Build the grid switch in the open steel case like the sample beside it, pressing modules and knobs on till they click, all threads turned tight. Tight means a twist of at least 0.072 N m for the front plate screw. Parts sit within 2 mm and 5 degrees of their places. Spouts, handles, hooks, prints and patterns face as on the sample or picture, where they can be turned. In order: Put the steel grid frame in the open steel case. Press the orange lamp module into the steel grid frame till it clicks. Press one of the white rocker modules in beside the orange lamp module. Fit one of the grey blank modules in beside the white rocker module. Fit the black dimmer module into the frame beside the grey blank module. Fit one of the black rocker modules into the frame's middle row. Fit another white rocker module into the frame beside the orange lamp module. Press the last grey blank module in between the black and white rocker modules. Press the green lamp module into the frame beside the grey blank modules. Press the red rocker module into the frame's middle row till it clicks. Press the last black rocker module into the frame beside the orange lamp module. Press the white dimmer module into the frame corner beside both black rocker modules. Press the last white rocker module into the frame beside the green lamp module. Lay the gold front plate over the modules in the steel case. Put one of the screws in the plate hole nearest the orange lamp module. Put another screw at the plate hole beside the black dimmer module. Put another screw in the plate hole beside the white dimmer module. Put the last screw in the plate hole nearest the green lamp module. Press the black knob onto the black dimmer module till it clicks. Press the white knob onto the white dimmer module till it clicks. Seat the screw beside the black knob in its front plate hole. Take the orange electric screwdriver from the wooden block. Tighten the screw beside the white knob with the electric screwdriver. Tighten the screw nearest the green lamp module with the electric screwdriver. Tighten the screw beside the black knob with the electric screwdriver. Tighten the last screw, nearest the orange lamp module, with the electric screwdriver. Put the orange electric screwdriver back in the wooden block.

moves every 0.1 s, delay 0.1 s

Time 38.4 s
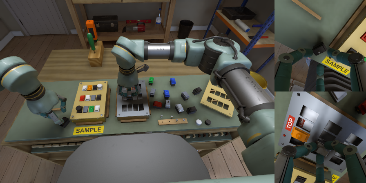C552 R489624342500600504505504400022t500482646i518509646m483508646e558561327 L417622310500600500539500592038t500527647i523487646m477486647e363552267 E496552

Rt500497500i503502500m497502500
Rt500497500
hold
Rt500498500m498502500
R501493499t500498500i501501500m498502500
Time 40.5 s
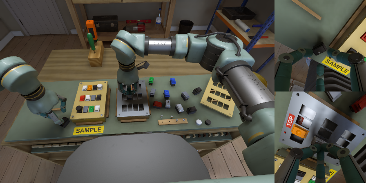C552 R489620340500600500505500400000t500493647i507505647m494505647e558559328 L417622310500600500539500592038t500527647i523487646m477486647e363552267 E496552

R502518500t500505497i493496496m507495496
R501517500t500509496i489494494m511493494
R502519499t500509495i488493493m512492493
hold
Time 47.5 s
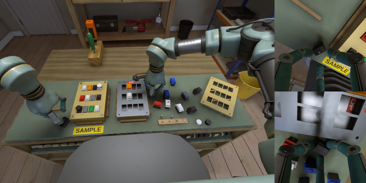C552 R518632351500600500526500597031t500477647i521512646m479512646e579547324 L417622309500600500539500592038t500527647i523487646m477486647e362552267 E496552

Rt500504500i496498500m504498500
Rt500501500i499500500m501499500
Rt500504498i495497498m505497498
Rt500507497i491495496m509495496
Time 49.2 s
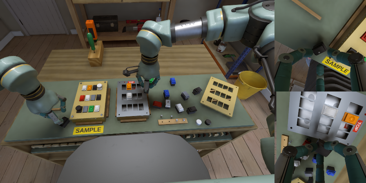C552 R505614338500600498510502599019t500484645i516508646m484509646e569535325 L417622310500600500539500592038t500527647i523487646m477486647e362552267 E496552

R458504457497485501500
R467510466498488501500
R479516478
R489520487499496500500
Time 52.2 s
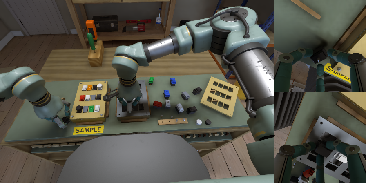C552 R490624323500600494492506600029t500479645i521511646m480511646e557542327 L418632309500600500540500592038t500527647i523487646m477486647e363556268 E496552

Ri501501501 Lt500495500i497502500m504502500
Lt500494500i496502500m504503500
Lt500494500i496502500m505503500
Rm499501500 Lt500495500i496502500m505503500
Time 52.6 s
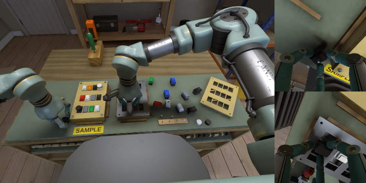C552 R490624323500600494492506600033t500476646i522512646m479512646e557542327 L418632309500600500540500592032t500523647i521488646m479488647e363556268 E496552

Rt500499500 Li496502500
Lt500497499i498501499m503501499
Lt500495498i494504498m506504497
Lt500492496i490506495m510506494
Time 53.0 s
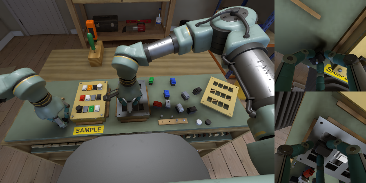C552 R490624323500600494492506600034t500475646i522512647m478512646e557542327 L418632310500600500540500592023t500518647i518489646m483490647e363556268 E496552

R501498499 Lt500492497i489506495m511506495
R501494499 Lt500493497
R501489499 Lt500494497
R501486499
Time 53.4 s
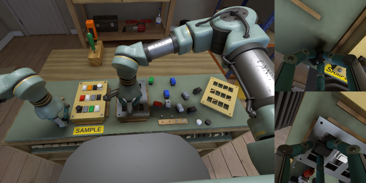C552 R490624323500600494492506600034t500475646i522512647m478513646e557542327 L418632310500600500540500592018t500515645i517491646m484492646e363556268 E496552

R501486499501500500500t500503500i496498500m503498500
R501489499503500500500t500504500 Lm510504495
R501492500506500500500t500504500i495498500m503498500
R501495501t500504500i495498500m504498500
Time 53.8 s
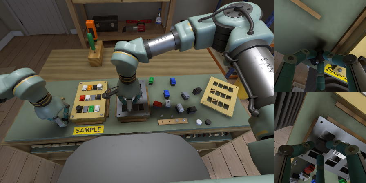C552 R490620324500600496492504600028t500478646i519510647m481511646e557539327 L418632309500600500540500592018t500515645i517491646m484492646e363556268 E496552

R501497502t500504500i495498500
R501498503502500500500t500504501i495497500m504498501
R501499503t500504501i495497500m504498501
R501500502t500505500i495497500m504498500
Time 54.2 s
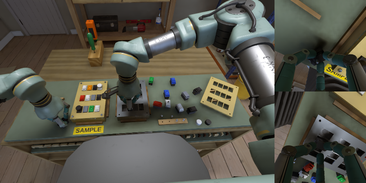C552 R490619324500600499492501600019t500482646i514508647m484509647e557538327 L418632310500600500540500592018t500515645i517491646m484492646e363556268 E496552

R501501501t500506500i495497500m505497500
R501505500t500506500i495497500m505497500
R501509499t500505500i495497500m505497500
R501512499t500506499i495497499m506497499
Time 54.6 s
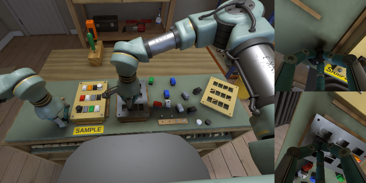C552 R490620325500600500492500600005t500490647i508505647m490506647e557539327 L418632310500600500540500592018t500515645i517491646m484492646e363556268 E496552

R501513499t500505499m506497499
R501514499t500502499m503499499
R501515499t500505497i492495496m507496496
R501516499t500509495i488493493m511494493
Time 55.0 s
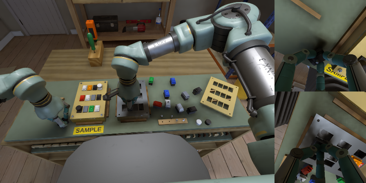C552 R490623326500600500492500600000t500492647i506503647m493504647e557541328 L418632310500600500540500592018t500515645i517491646m484492646e363556268 E496552

R501519498t500510495i487492492m512493493 Lt500495498i489503495
R502518498e499516501
Re498513501 Le500498501
hold
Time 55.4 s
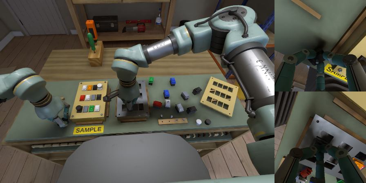C552 R490625326500600501492499600000t500493646i505503646m493503646e556542328 L417632310500600500540500592018t500515645i516491646m484492646e363557269 E496552

hold
hold
Lm511503495
hold
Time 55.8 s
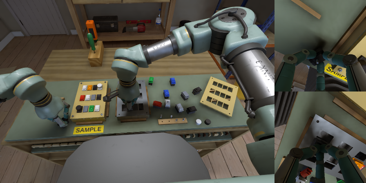C552 R490625326500600501492499600000t500493646i505503646m493503646e556543328 L417632310500600500540500592018t500515645i516491646m484492646e363556269 E496552

hold
hold
L501499501
hold
hold
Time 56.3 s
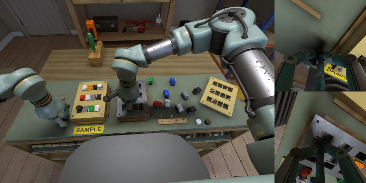C552 R490625326500600501492499600000t500493646i505503646m493503646e556543328 L417632310500600500540500592018t500515645i517491646m484492646e363556270 E496552

hold
R502505499 L501485500
R502498499i488493493 L501470500
R502490499t500502498i495497496m505498496 L501453500
R502483498t500490500i509505499m493505499 L504445500
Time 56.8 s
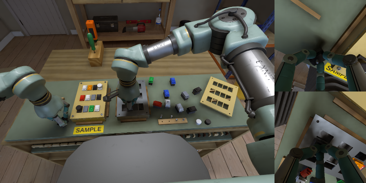C552 R490625326500600500492500600000t500493646i505503646m493503646e557542328 L418628310500600500540500592018t500515645i517491646m484492646e363553268 E496552

R507477498500502500500t500482500i517510500m485510500 L519448502500496500500
R513477497500505500500t500483501i517510501m485510501 L537457506501493500500
R524482498500512500500 L556473511501488500500
R533489499500518500500t500496500 L569486515501486500500
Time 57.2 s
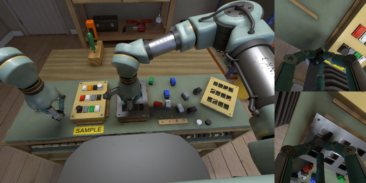C552 R492620325500600500494500600027t500477647i518510646m482511646e558539327 L421614311500600501538499593018t500515645i517491646m484492646e364548270 E496552

R540495500500522500500 L576494516501484500500
R543497499500524500500m499500500 L578498516502484499500t500496498m512503494
R545499498500525500500 L578498516502484499500
R545498498500525500500 L578499516502484499500
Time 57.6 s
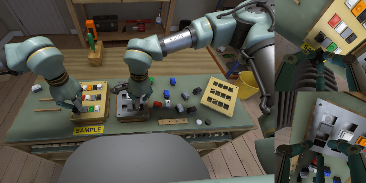C552 R502618325500600500514500599038t500473647i523513647m477514646e569537325 L442611316500600502523498597018t500515645i517491646m484492646e377548289 E496552

R546499498500525500500 L578499516502483499500
R546499498500525500500 L578499516502483499500
R546499498500525500500 L573501515502484499500
R545499498500525500500 L564504512502486499500
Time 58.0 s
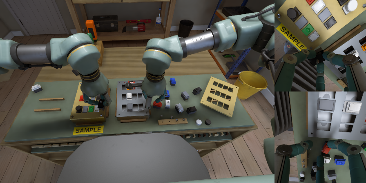C552 R517617325500600500542500591038t500473647i523514647m477513646e586538321 L468611322500600504504496600018t500515645i517491646m485491645e402551309 E496552

R545499498500525500500 L546511509502490500500
R545499498500525500500 L529519505
R545499498500525500500 L514525502
R544499499500525499500 L505526500
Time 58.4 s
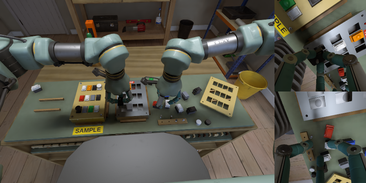C552 R528617325500600500562500579038t500473647i523514647m477513646e595539316 L481614325499600505493494600018t500515645i517491646m485491645e412554313 E496552

R544499499500525499500 L501519499
R544499499500525499500 L500511499500500499500
R544499498500525500500
R544499498500525500500
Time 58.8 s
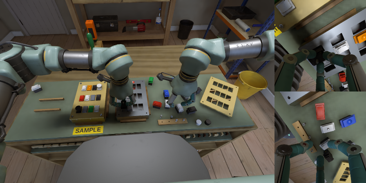C552 R544617325500600500582500557038t500473647i523514647m477513646e611541306 L483621326499600506493494600018t500515645i517491646m485491645e414559314 E496552

R543500498500525500500
R540502498500524499500
R532508498500519499500
R522513498500513499500
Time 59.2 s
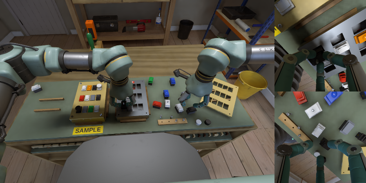C552 R557618325500600500594500534038t500473647i523514647m477513646e621543297 L483621326500600506493494600018t500515645i517491646m485491645e414559314 E496552

R512513499
hold
hold
hold
